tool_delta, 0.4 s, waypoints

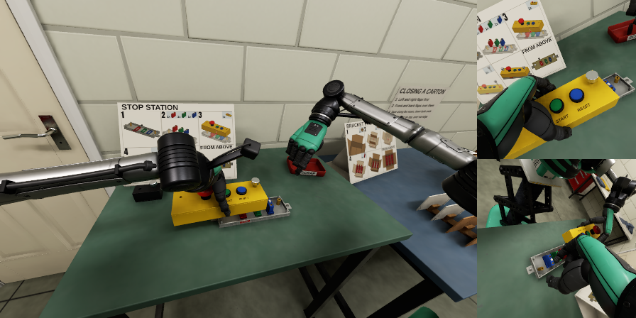R 202 266 389, -6 100 6, -64 1 -77, 16, tips 15 25 125, 15 68 125, 6 43 74, -10 40 66, -21 39 60. L -21 303 293, 30 95 5, 19 -1 -98, 68, tips 16 -5 125, 21 -88 125, 4 -88 126, -13 -87 122, -28 -87 109. Base. Camera 1298, 3 53 85, 100 -5 0

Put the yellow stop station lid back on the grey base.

R513480498499508490499t500500500i500500500m500500500r500500500l500500500 L581471533501500498485t500460493i500521498m501508499r501505500l500501500 B500500500
